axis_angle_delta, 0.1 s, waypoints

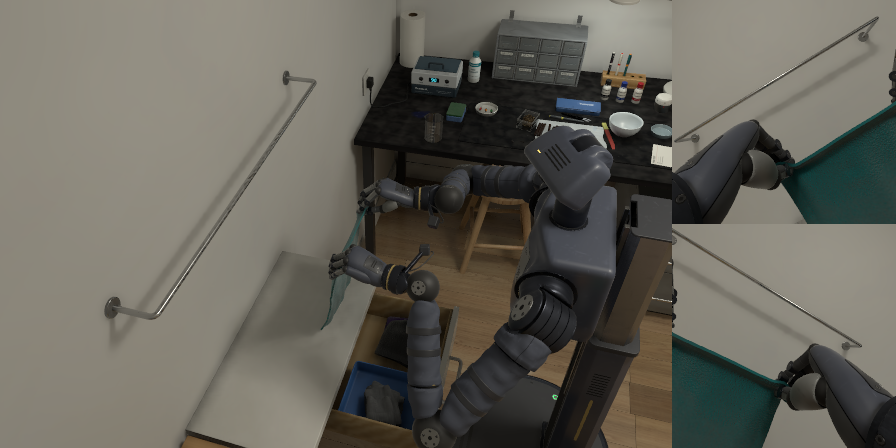R 536 -52 422, 75 19 -63, 64 1 77, 0, tips 15 42 125, 21 53 126, 2 50 124, -12 47 122, -27 49 109. L 534 153 423, 76 -17 -63, -64 0 -77, 0, tips 13 -39 124, 21 -48 125, 3 -49 126, -13 -46 122, -28 -49 110. Base. Camera 159 1063 1458, 28 -68 -68, -94 -33 -6

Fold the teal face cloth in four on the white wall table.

right position: 0.0 0.0 0.1; rotation: 0.90 0.43 0.07 0.2; gripper: 0.1; thumb: 0.6 4.4 -2.7; index: -0.3 -2.7 -1.4; middle: 0.3 -1.0 -0.6; ring: 0.0 0.1 0.0; little: 0.0 0.0 0.0
left position: 0.0 0.2 -0.1; rotation: -0.03 0.20 0.98 0.1; gripper: 0.1; thumb: 0.9 -4.3 -2.6; index: -0.3 2.4 -1.4; middle: 0.3 1.4 -0.8; little: 0.0 0.0 0.0
base: 0.0 0.0 0.0
